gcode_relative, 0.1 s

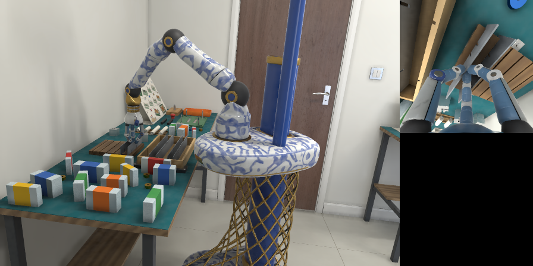R 360 -408 863, -1 0 -100, 82 -58 -1, 3, tips 0 -11 147, 9 6 147, -6 5 147. Base. Camera 732 1012 1342, -44 -85 -28, -89 45 5

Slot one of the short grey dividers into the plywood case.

G91 G1 X-1.1 Y0.3 Z10.8 A0.0 B0.0 C0.0 S12.6
M100 (thumb) 0.0 6.6 -5.1
M100 (index) -7.0 -3.7 -7.4
M100 (middle) 7.1 -4.3 -8.2
